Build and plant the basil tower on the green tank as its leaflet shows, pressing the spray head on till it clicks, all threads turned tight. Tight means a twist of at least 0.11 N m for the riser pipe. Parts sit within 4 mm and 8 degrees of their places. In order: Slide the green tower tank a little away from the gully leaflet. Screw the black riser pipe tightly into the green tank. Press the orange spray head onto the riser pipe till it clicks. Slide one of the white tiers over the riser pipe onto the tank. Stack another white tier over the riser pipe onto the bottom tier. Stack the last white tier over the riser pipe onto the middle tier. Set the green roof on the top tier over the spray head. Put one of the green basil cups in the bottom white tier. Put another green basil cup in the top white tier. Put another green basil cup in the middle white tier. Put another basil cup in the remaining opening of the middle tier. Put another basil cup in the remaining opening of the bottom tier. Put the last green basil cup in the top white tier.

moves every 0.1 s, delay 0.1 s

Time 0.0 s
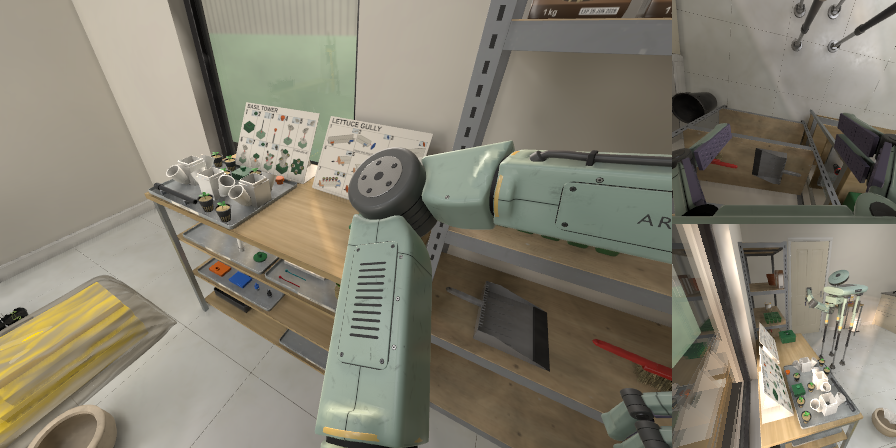C536 R582580264500600500405500532120e520545324 E519536

hold
B501501500
B504504500
B507508500
B511513500
B515517500
B519521500
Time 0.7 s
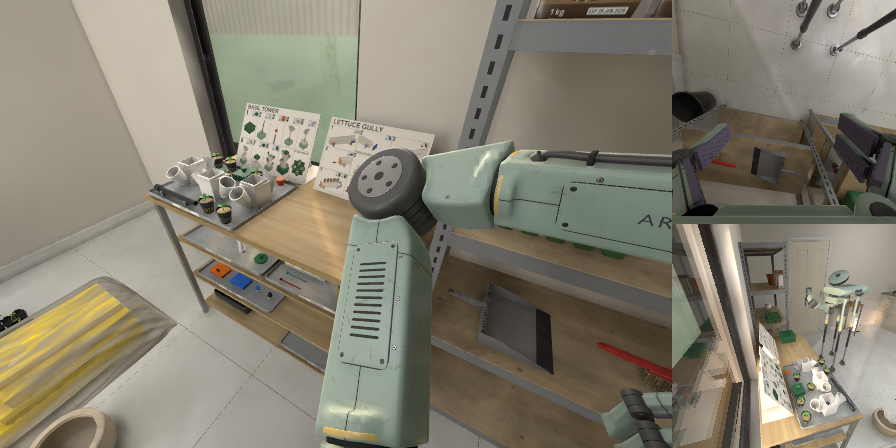C536 R582580264500600500405500532120e519545324 E519536

B522525500
B526529500
B529532501
B531535501
B532537500
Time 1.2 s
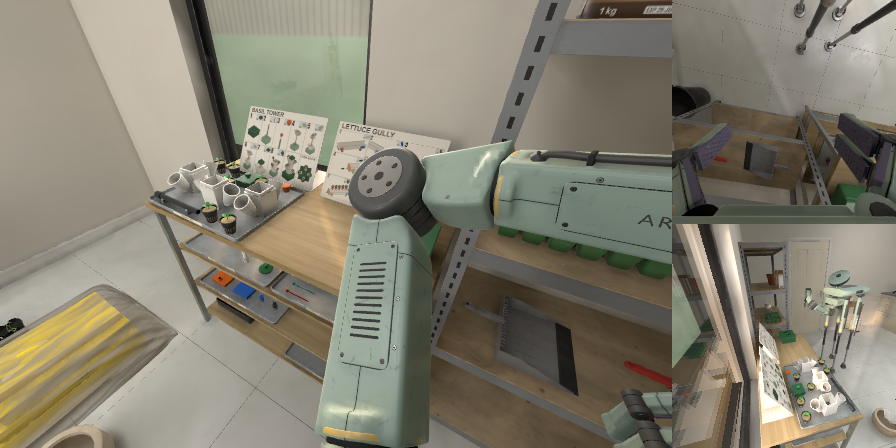C536 R582580264500600500405500532120e520545324 E519536

B535539500
B537541500
B539544500
B540546500
B541546501
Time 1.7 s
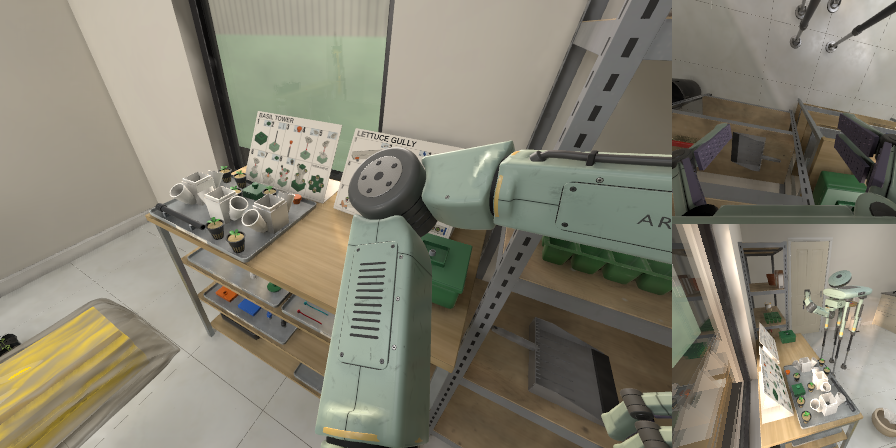C536 R582580264500600500405500532120e519545324 E519536

B541546501
B542547500
B542548500
B541546500
B539544501
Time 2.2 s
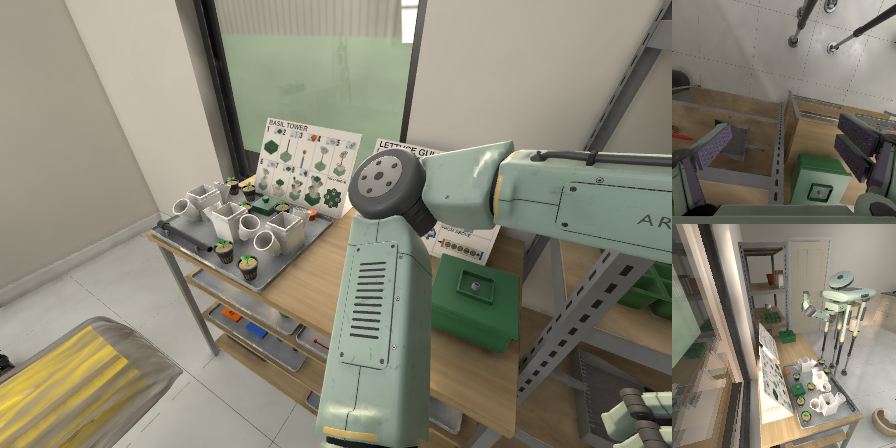C536 R582580264500600500405500532120e520545324 E519536

B537542501
B537542500
B536540500
B533537500
B530534501
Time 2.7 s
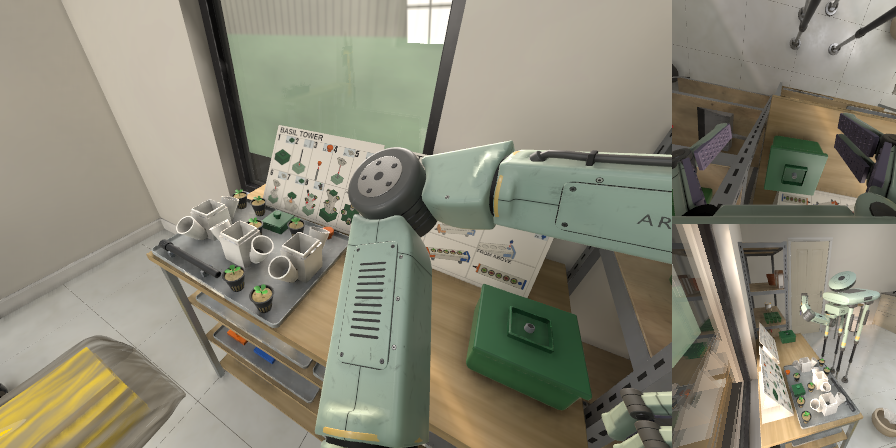C536 R582580264500600500405500532120e520545323 E519536

B527531500
B525528500
B521524500
B517520500
B514515500
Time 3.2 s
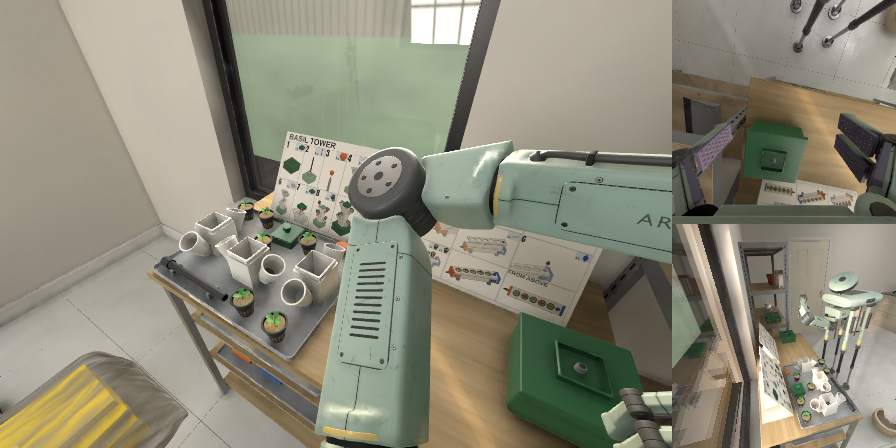C536 R582580264500600500405500532120e520545323 E519536

B511511500
B506507500
hold
hold
hold
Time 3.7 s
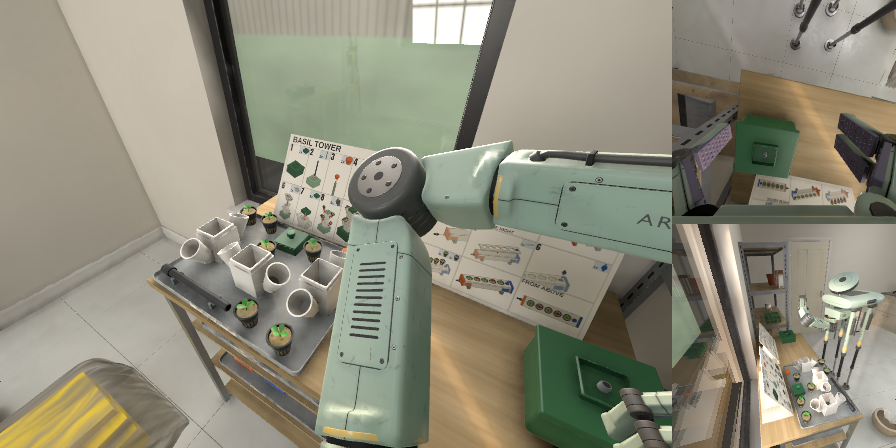C536 R582580264500600500405500532120e520545324 E519536

hold
hold
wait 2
E492500
E468500
E434500
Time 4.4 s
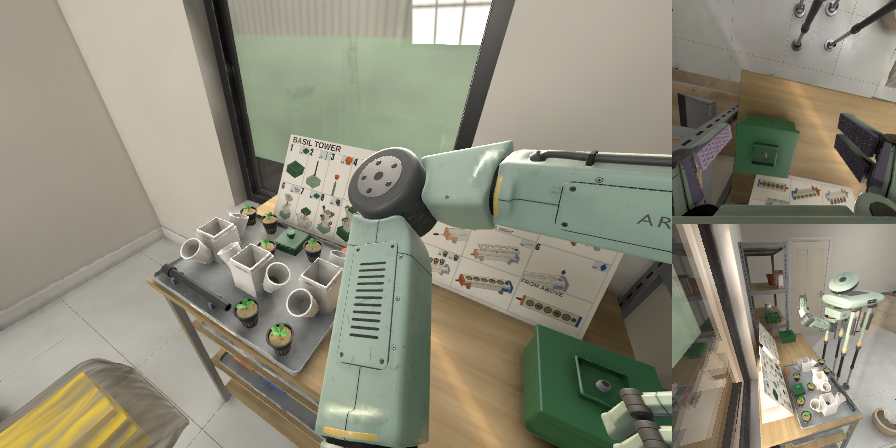C536 R582580265500600500405500531120e519545324 E519536

E402500
E385500
E387500
E409500
hold
